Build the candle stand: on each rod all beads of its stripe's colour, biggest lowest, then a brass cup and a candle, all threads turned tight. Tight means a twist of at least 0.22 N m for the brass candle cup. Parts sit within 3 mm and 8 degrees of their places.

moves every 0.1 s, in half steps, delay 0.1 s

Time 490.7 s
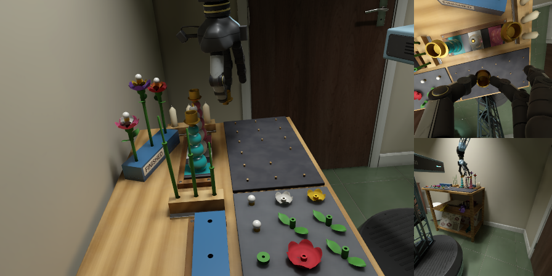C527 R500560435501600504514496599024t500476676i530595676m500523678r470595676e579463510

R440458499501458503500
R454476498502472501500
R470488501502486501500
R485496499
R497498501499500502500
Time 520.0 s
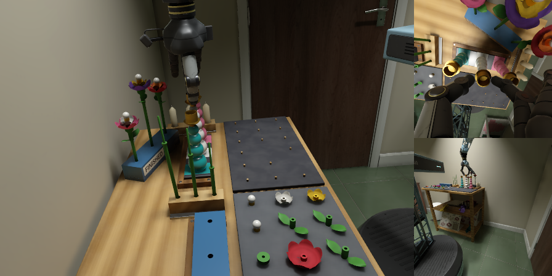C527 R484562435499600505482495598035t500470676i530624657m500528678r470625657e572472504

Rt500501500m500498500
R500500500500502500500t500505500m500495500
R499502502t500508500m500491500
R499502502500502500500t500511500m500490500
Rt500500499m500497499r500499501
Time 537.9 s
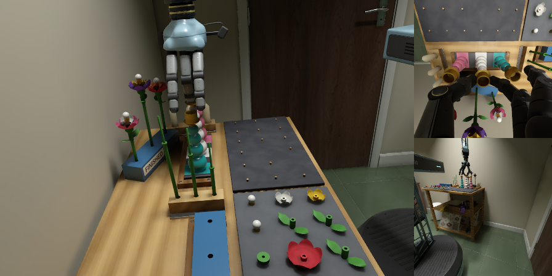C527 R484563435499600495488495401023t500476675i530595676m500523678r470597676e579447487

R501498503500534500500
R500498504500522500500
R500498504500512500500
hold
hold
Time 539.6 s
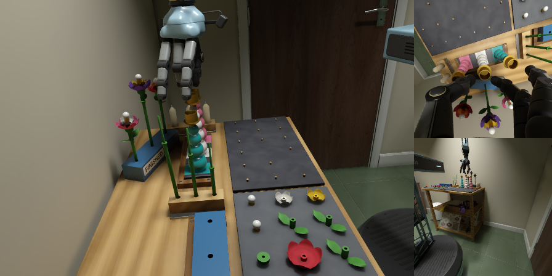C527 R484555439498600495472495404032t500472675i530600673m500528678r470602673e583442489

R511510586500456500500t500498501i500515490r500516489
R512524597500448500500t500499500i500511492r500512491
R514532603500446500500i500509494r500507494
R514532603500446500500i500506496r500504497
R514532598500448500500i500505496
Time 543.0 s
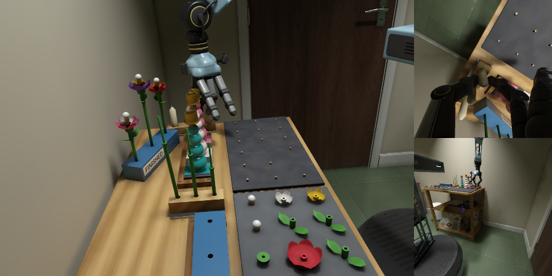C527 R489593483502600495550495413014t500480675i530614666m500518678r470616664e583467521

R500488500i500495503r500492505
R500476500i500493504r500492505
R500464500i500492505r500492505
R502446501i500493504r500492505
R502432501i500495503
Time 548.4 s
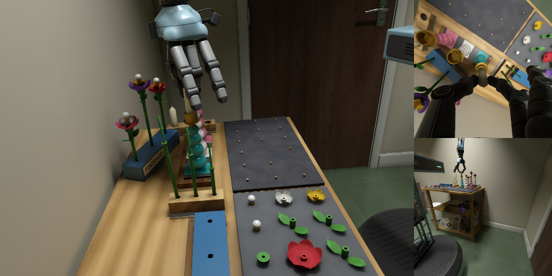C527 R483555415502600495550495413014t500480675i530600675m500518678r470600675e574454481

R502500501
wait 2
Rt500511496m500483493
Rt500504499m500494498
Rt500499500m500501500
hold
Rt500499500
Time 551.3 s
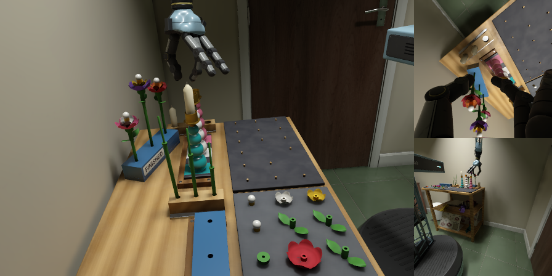C527 R476564478494598482580495441035t500469676i530624657m500528678r470624657e587466526

R498556526
R499556511
R499554502e489520499
R500548500
R500534500
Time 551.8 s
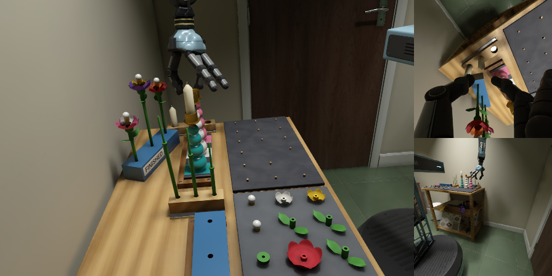C527 R476578483493598481583494444035t500469676i530624657m500528678r470624657e585474529

R501522498
R501508498
hold
hold
hold
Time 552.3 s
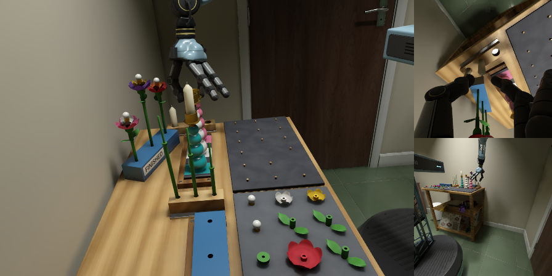C527 R476582482493598481582495444035t500469676i530624657m500528678r470624657e585475529

hold
R500522500t500503500m500497500
R500546500t500507500m500493500
R500554500t500510500m500490500
R501544503t500502500m500498500
R501524503t500507498i500498502m500490497r500497503
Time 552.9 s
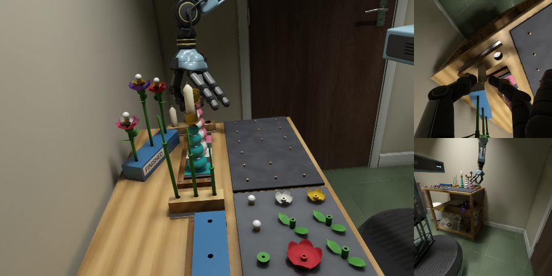C527 R476592483494598481582494444020t500477676i530624657m500521678r470624657e583480529

R500510500t500502500i500500499m500498500r500501500
Rt500504500m500497500
Rt500503499i500501499m500495498r500500499
Rt500509497i500499501m500485494r500496504
Rt500513494i500496504m500478490r500493506
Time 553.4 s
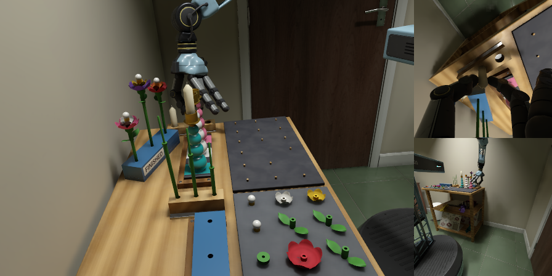C527 R476593483493598481582495444016t500479675i530620661m500518677r470621661e583481529

R502494501t500513495i500492506m500479491r500492506
R502486501t500514495i500492506m500479491r500491507
R500472500i500492506r500493505
R500460500i500492505r500493505
R500442500i500495503r500496503
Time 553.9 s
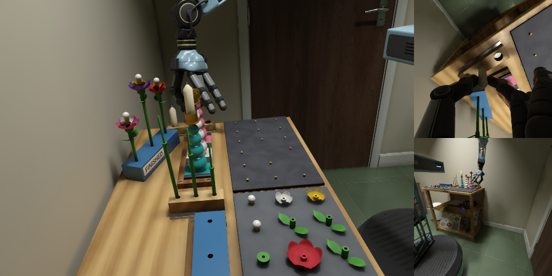C527 R476588483493598481582495444014t500479675i530609670m500518677r470610669e584478529

R502428501r500497502
R501414498i500496502r500499500
R500404496
R503404486i500495503
R504410469i500495502
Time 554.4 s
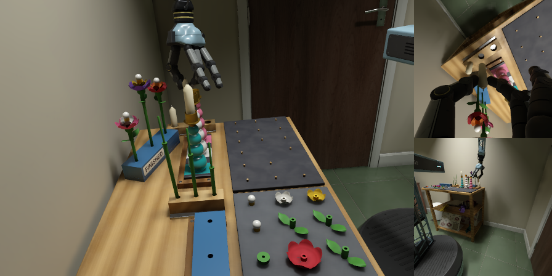C527 R476566481493598481582495444014t500479675i530602673m500518677r470602674e588467528

R507422445
R510430427
R510434411i500496502
R511436405
R511438405
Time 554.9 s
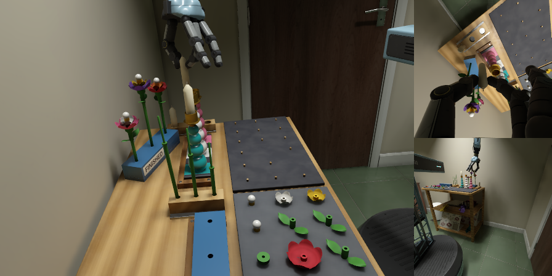C527 R478547462493598481582495444014t500479675i530596676m500518677r470602674e588456519

R513442406e495460451
R511454410
R510470416
R509492428
R507506441
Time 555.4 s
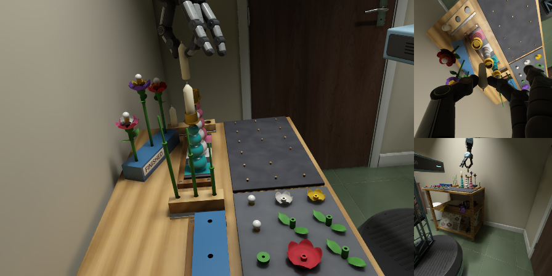C527 R481538440493598481582495444014t500479675i530595676m500518677r470602674e586449507

R504512460
R503510475
R503506490
hold
R502500501
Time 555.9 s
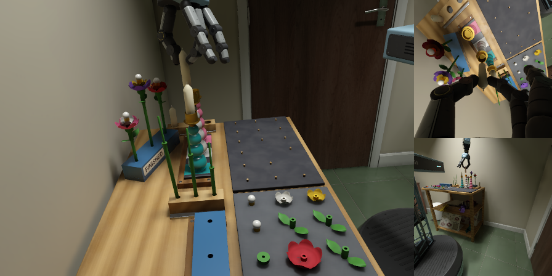C527 R482540433493598481582495444014t500479675i530595676m500518677r470602674e585449505

hold
hold
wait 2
R503506504
R507512508
R510520512
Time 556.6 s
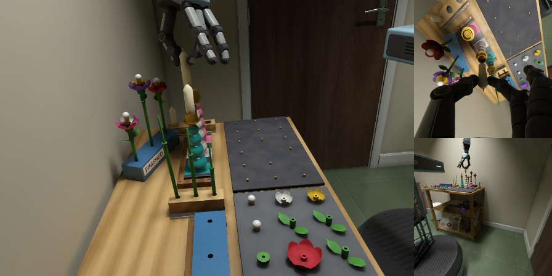C527 R483541434493598481582495444014t500479675i530595676m500518677r470602674e585449506

R508524511
R505528507
R503528504
R502526501
R502524501
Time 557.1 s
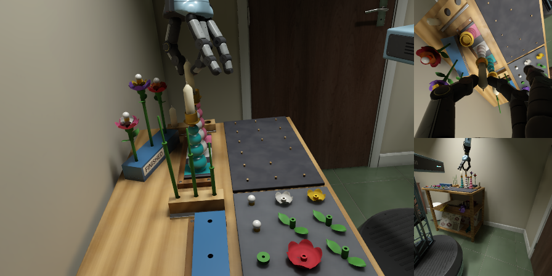C527 R484548436493598481582495444014t500479675i530595676m500518677r470602674e584451507

R500518500
R500508500
R501502498
hold
hold
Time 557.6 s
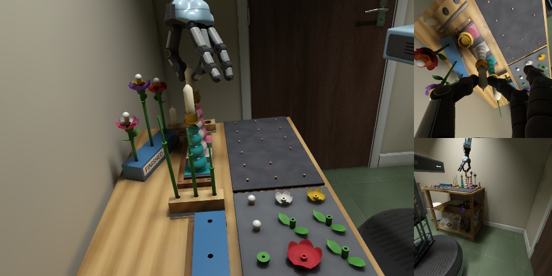C527 R484551435493598481582495444014t500479675i530595676m500518677r470602674e584453508

Rt500510496m500484494r500505497
Rt500503499m500494498r500502499
Rt500499500m500501500r500501500
Rr500499500
Rt500499500
R502498501t500499500m500500499
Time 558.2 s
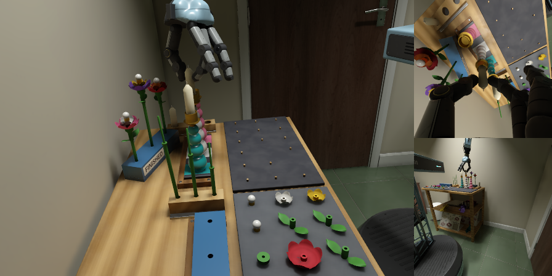C527 R484551435493598481582495444018t500478675i530595676m500520677r470601674e584452508

R502488501t500497500i500505497m500503500r500505497
R500472500t500492500i500513493m500508500r500511493
R500448500i500517491m500508501r500515490
R501428503i500516490m500505501r500515490
R500414504i500515489r500512491
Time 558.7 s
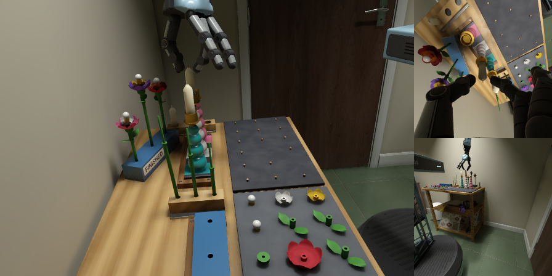C527 R484541436493598481582495444033t500470675i530611668m500527678r470616665e586449507

R498416508500498500500i500511491r500508493
R490442520500496500500i500509493
R483476534500494500500i500505496r500503497
R476516553500492500500
R471546564500488500500
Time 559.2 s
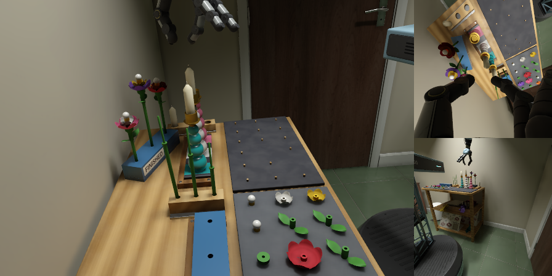C527 R481530443494598481585495447034t500470675i530624658m500528678r470624657e588448508

R467562571500488500500i500501499
R465566574500488500500i500502498
R467566575500488500500
R467568575502488501500
R466568573502488501500i500503497
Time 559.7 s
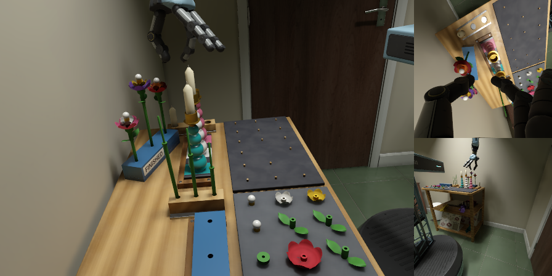C527 R471547462497598480590494458034t500469675i530622659m500528678r470624657e582463515

R467566571502488501500
R467566571502488501500
R470566565502488501500
R475566550499492502500
R482564536499494502500
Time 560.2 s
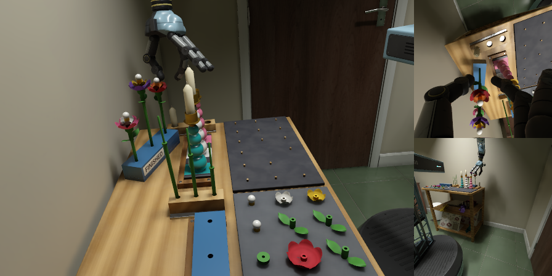C527 R463565479499598479594494467034t500469675i530622659m500528678r470624657e576480518

R492562521
R498558508
R500554500502500501500
R500546500
R501534498
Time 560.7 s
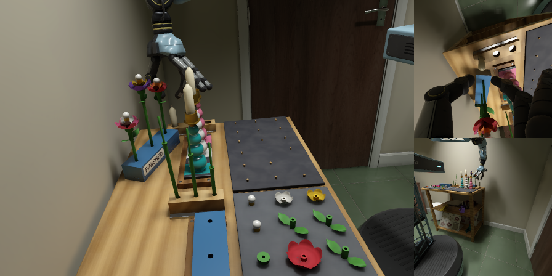C527 R462580481499598480595495469034t500469675i530622659m500528678r470624657e574488519

R503522499
R502508501
R500502500
hold
hold
hold
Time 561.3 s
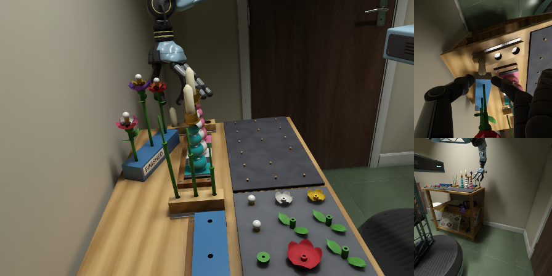C527 R462583481499598480595495469034t500469675i530622659m500528678r470624657e574490519

R500522500t500502500i500502498m500497500
R500544500t500506500m500493500
R500552500t500509500m500490500e493522496
R500542500t500510501i500503497m500495500
R502522501t500504501m500495500
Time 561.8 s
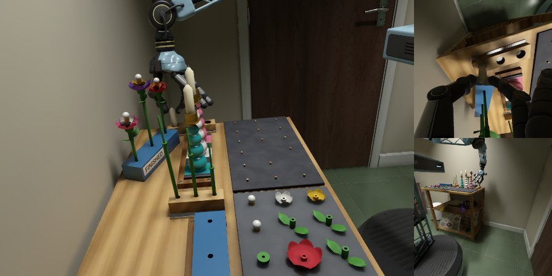C527 R462592481499598480595495469019t500477676i530621660m500520678r470624657e572494518

Rt500504500m500497500
Rt500504498i500503497m500491497r500498502
R501500498t500510496i500499500m500483493r500493506
Rt500514494i500495504m500477490r500493506
Ri500494505r500492506
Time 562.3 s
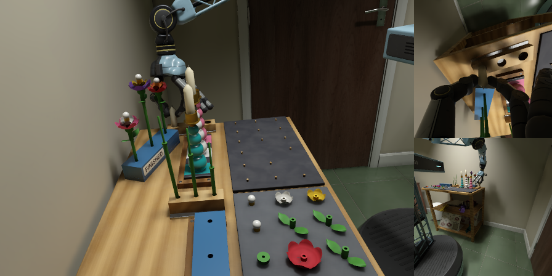C527 R462593481499598480595495469014t500479675i530616665m500517678r470619662e572495518

R502494501t500515494i500495504m500477490r500492506
R502488501i500496503r500492506
R500476500r500492505
R500464500i500497502r500492505
R500448500r500492505
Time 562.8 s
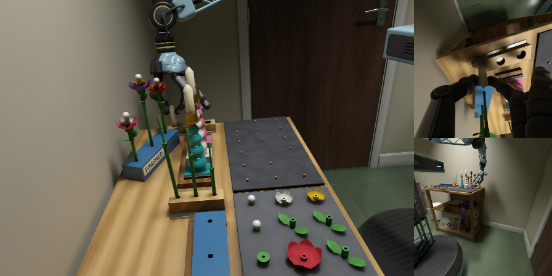C527 R462589482499598480595495469014t500480675i530609669m500517678r470607670e573492519

R502434501r500492505
R502420501i500499500r500493504
R501412498
R506410492i500497501
R512412484i500494503r500498501
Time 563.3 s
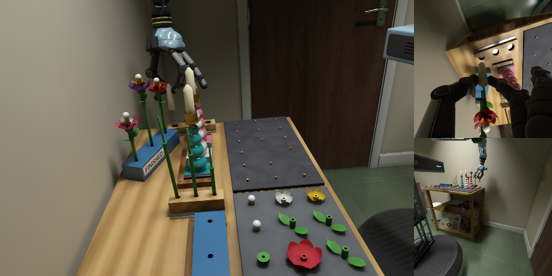C527 R462568481498598480595495469014t500480675i530606671m500517678r470599675e576482518

R525420468i500493504
R535428452i500493504
R544434439
R550440431
R551450429
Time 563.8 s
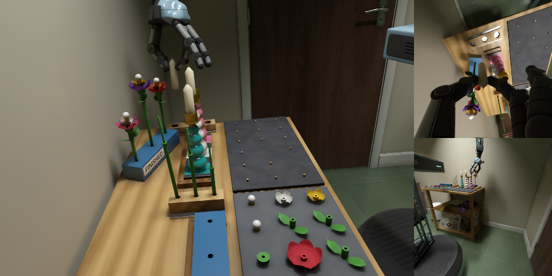C527 R472550468498598480595496469014t500480675i530598675m500517678r470598676e582466518

R549462433
R542476443e518460491
R535488452
R524496465
R514500480
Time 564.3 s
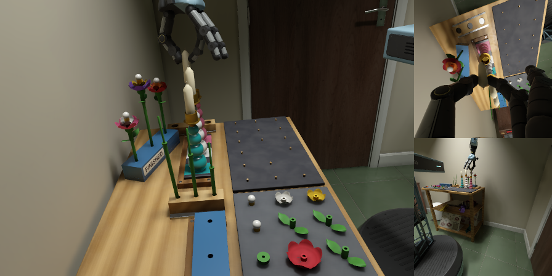C527 R482544454498598480595495469014t500480675i530598675m500517678r470598676e586456517

R506500492
R504500497
hold
hold
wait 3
R503506504
